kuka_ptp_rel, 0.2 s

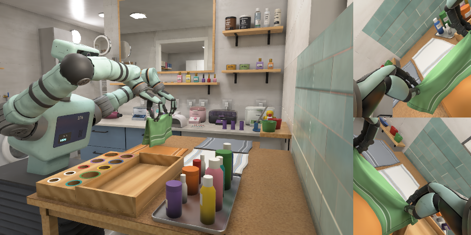R joints 134 33 -80 98 -129 105 -121, 479 83 170, -1 -1 -100, 100 4 -1, 0, tips 15 34 103, 18 48 106, 4 45 104. L joints 124 98 -81 129 116 -94 92, 471 259 171, 0 0 -100, -100 -5 0, 1, tips 14 -34 103, 18 -48 106, 2 -46 105. Torso joints 144. Base. Camera 886 -803 307, -33 93 -14, 94 33 0

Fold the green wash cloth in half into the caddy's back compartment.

R: PTP_REL {A1 0.04, A2 2.39, A3 0.19, A4 1.83, A5 0.50, A6 0.04, A7 -0.51}
R: GRIP(0.6)
L: PTP_REL {A1 1.14, A2 -2.57, A3 0.28, A4 -0.45, A5 1.04, A6 -1.77, A7 2.81}
L: GRIP(0.0)
